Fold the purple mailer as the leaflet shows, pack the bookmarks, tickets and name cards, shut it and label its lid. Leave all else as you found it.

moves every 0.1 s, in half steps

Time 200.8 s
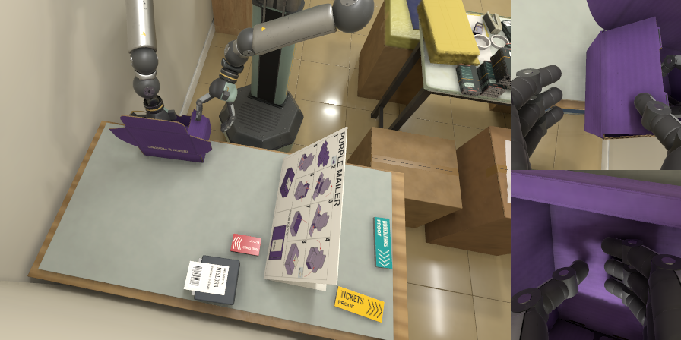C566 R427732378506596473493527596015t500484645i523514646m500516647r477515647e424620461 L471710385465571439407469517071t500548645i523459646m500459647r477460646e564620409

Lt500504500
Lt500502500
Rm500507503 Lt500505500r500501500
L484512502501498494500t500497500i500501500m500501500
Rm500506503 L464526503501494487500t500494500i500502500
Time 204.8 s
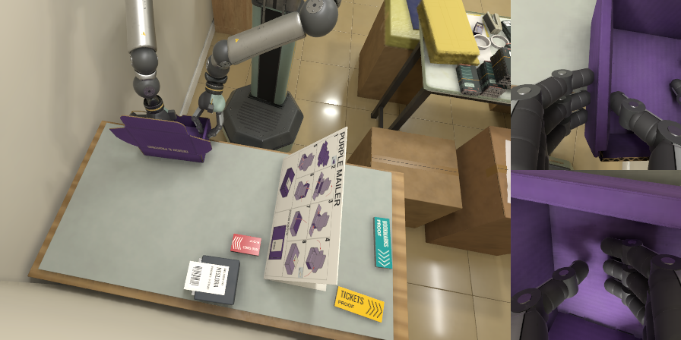C566 R427732379506596473493527596013t500484645i523514646m500515647r477515647e424619461 L464727385479579442402484514015t500521644i523489644m500488645r477487645e546631416

L501492496503500520500t500484495i500504499m500505499r500508498
L501490496501500520500t500484494m500506498r500509497
L501490498500500516500t500483494m500507498r500511497
Li500504499
Lt500483493r500513495
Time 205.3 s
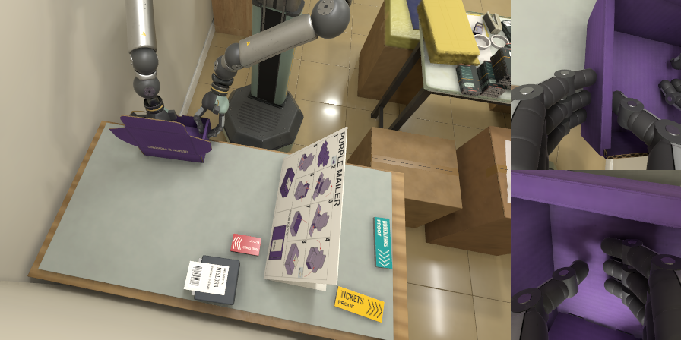C566 R427732378506596474494527596013t500484645i523514646m500515647r477515647e424619461 L465726385470577444405473514014t500520644i523492644m500488645r477485646e553629414

Lm500508497
Ri500531506
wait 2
L495496495501498496500t500487495i500502500m500505498r500510497
L490500492503500487500t500496499i500501500m500502499r500503499
L485508489503500477500t500501500i500499500m500499500r500499500
L484518485503500470500
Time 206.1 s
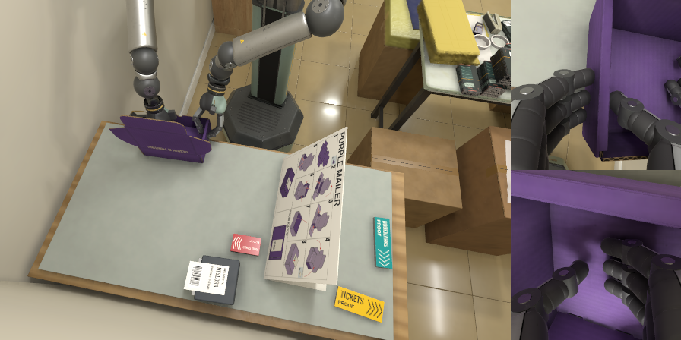C566 R427732378505596473493527596013t500484645i523514646m500515647r477515647e424620461 L464727384478580444403483514015t500520644i523490645m500487645r477485646e547630416

Ri500532506 L484524485505500470500t500502500i500500499r500499500
Rm500502501 L485522489506500474500t500497500i500499501m500500501r500501500
L488514495504500484500t500486496i500506499m500505499r500506499
Rm500502500 L491506498502500493500t500477491i500513496m500511496r500511496
Lt500475489i500517493m500515494r500513495
